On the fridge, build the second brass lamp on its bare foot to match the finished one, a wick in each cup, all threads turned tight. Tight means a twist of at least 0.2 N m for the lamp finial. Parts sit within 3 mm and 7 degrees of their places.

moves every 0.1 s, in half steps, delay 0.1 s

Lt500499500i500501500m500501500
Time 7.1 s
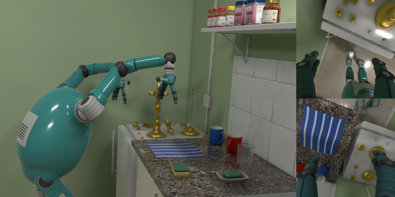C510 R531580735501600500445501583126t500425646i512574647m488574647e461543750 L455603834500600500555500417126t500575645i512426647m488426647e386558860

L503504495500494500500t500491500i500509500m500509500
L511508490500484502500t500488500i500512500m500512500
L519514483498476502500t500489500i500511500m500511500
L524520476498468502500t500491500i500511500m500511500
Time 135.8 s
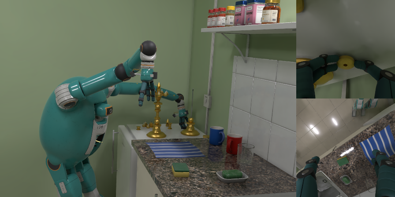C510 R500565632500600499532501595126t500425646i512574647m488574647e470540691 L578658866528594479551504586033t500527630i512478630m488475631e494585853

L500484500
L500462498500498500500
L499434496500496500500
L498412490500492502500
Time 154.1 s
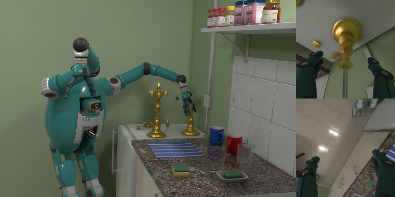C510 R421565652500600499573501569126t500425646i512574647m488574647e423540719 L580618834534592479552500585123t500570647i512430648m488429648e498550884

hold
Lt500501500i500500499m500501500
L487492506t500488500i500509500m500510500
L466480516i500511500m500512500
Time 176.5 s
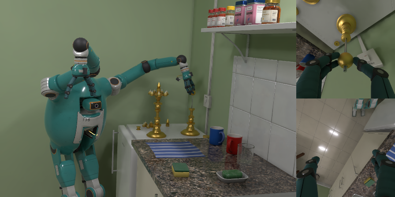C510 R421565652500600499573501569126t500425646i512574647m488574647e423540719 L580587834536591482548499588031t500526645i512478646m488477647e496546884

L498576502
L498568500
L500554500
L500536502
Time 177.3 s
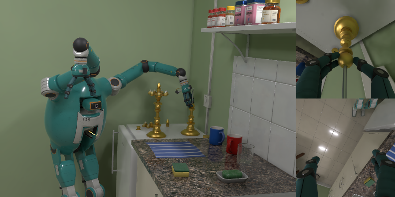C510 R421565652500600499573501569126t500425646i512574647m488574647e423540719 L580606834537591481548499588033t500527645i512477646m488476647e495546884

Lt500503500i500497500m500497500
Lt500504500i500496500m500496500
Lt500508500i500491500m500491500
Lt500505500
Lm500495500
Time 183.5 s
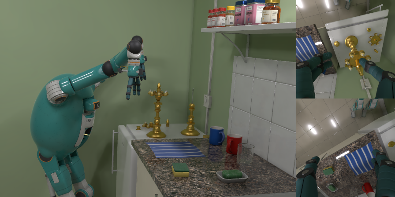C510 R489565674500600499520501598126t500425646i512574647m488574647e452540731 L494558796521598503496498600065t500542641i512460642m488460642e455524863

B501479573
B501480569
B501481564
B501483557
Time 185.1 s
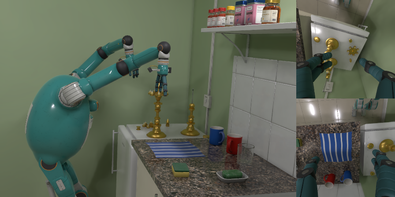C510 R520565709501600499479501598126t500425646i512574647m488574647e464540746 L477558823518598511457498590065t500542641i512460642m488460642e418524869

L530540473502506498500e515494481
L542556461502510498500e531506479
L549568454502512498500e545516475
L553572449502512498500
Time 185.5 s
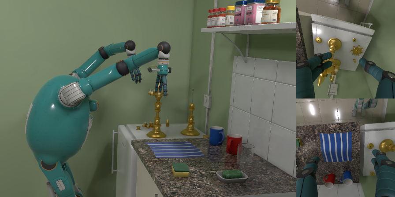C510 R520565709501600499479501598126t500425646i512574647m488574647e464540746 L485570815520597511463497593065t500542641i512460642m488460642e424525864

L551574449499512496500
L547574450499512496500
L544576448500510498500
L540578447500508500500
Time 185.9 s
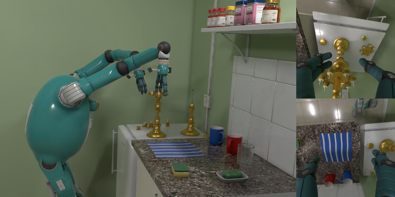C510 R520565710501600499479501598126t500425646i512574647m488574647e464540746 L495586804522597510471497596065t500542641i512460642m488460642e436531856

L536580448500508500500
L534580446500508498500
L534580448500506498500
L534582450500506498500
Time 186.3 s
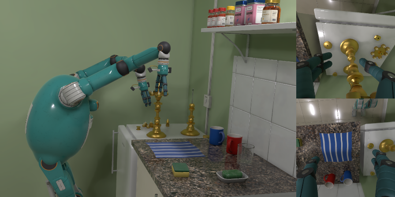C510 R520565709501600499479501598126t500425646i512574647m488574647e464540746 L503604792523597509476496597065t500542641i512460642m488460642e446540846

L537584454500508498500
L542582457500508498500
L544582460501506496500
L547582462501506496500
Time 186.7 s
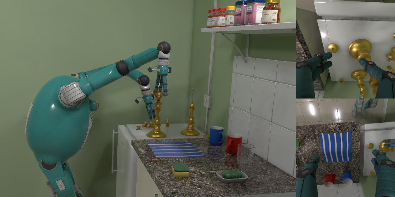C510 R520565709501600499479501598126t500425646i512574647m488574647e464540746 L512623782525597509481496598065t500542641i512460642m488460642e453551835

L549582464501508494500
L549582464499508494500
L547580466499508494500
L538564474501506496500
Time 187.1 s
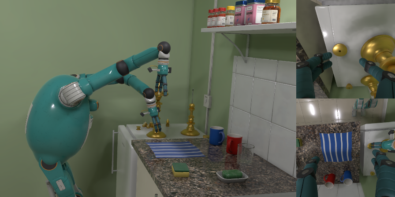C510 R520565709501600499479501598126t500425646i512574647m488574647e464540746 L522641774528596507487496599065t500542641i512460642m488460642e458565823

L527544481501504496500
L515522490
L504508497
hold
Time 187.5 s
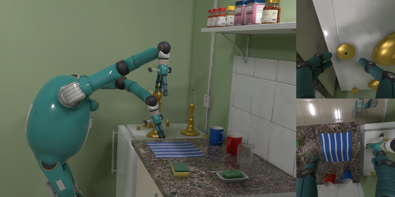C510 R520565709501600499479501598126t500425646i512574647m488574647e464540746 L526647771530595507489496599065t500542641i512460642m488460642e458571818

L500500502
L500504500
L500524500
L500544502
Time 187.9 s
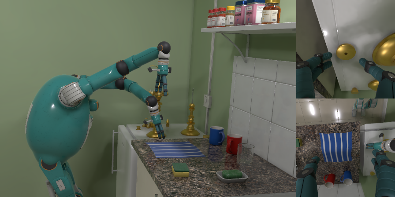C510 R520565709501600499479501598126t500425646i512574647m488574647e464540746 L526649771530595507489496599065t500542641i512460642m488460642e459572818

L500542502
L500528500t500498497i500504494m500504494
L502516500t500495493i500504493m500505493
L502518502i500505494
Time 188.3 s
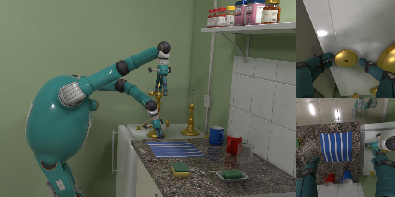C510 R520565709501600499479501598126t500425646i512574647m488574647e464540746 L526655771530595507489497599059t500539639i512462638m488463638e459576817

L502516502t500497495i500505493m500504493
L502516502t500500502i500506496m500504495
Lt500503505i500506497m500505496
Li500506500m500500499
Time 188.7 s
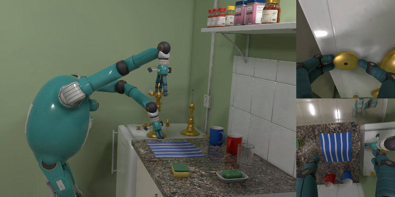C510 R520565709501600499479501598126t500425646i512574647m488574647e464540746 L527657771530595507488496599053t500538636i512468631m488468631e458577816

L500504502t500496501i500503499m500503500
L500504502t500483496i500509497m500509498
Lt500473490i500514494m500516495
L502502500t500471488i500516493m500518493
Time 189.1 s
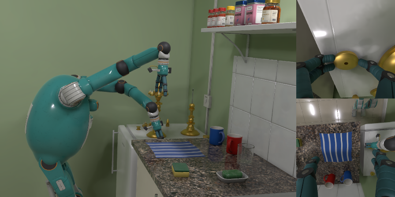C510 R520565710501600499479501598126t500425646i512574647m488574647e464540746 L527657772530595508489495599050t500536637i512469631m488468631e459577816

Li500519493m500520492
Lt500473486m500520491
L500498500
L494478503t500474487
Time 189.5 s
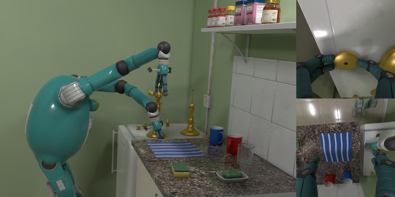C510 R520565709501600499479501598126t500425646i512574647m488574647e464540746 L527657772530595507489496599049t500535635i512469631m488468631e459577817

L487454510500502500500
L472430527500504500500e496432551
L454422540500506500500
L445424549500506500500t500476490i500521491m500522490
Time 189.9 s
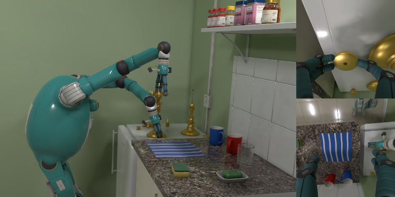C510 R520565709501600500479501598126t500425646i512574647m488574647e464540746 L521644777531595506491496600049t500534634i512468632m488467632e458564828

L442428552500508500500
L442430552500508500500
L442428552500508500500
L442428552500508500500
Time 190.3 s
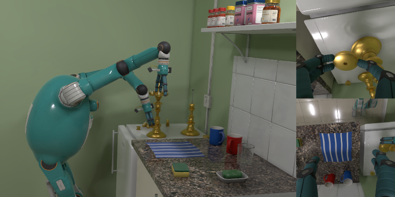C510 R520565709501600500479501598126t500425646i512574647m488574647e464540746 L508628788532595504497497600049t500534634i512468632m488467632e451551846

L440430552500508500500
L440430552500508500500
L444432552502506500500
L454444542502506500500e450466544
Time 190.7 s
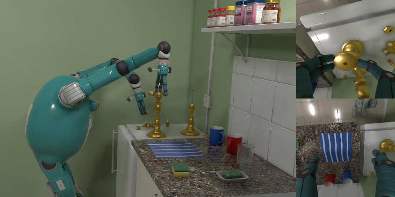C510 R520565710501600499479501598126t500425646i512574647m488574647e464540746 L496613800533594502503497600049t500534634i512468632m488467632e439541861

L466460528e462476530
L482478515500502502500e480488515
Le495498505
hold
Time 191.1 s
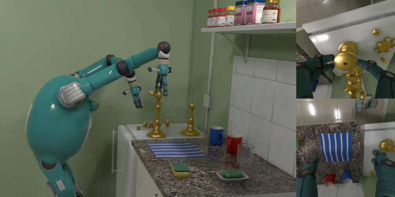C510 R520565709501600499479501598126t500425646i512574647m488574647e464540746 L491608804533595502505497600049t500534634i512468632m488467632e434538865

hold
B500500499
B503499492
B507496479
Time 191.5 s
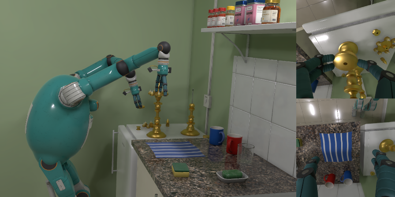C510 R520565708501600499480501598126t500425646i512574647m488574647e464540745 L492608803533594501506496600049t500534634i512468632m488467632e435538865

B513493465
B517491452
B521488442
B523486434
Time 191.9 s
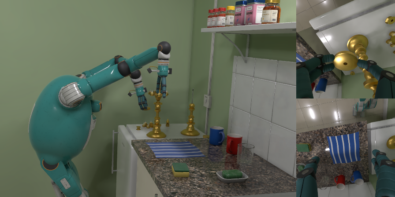C510 R520565687501600499494501600126t500425646i512574647m488574647e469540731 L504608784532595497520497598049t500534634i512468632m488467632e457538853

B524486430
B524486429
B524486431
B522487436
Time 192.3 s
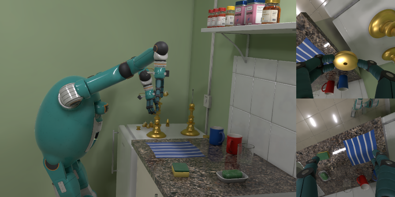C510 R512565654500600499515501599126t500425646i512574647m488574647e472540708 L518608752531595490540496591049t500534634i512468632m488467632e487538830

B519489445
B515492456
B511494469
B506497484
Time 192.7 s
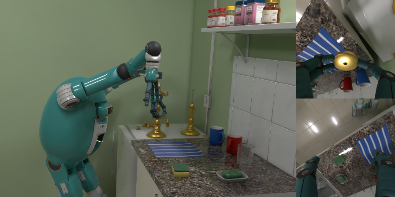C510 R504565633500600499529500596126t500425646i512574647m488574647e472540692 L524608730529595486553496585049t500534634i512468632m488467632e503538812

Lt500477491i500521490
hold
hold
hold
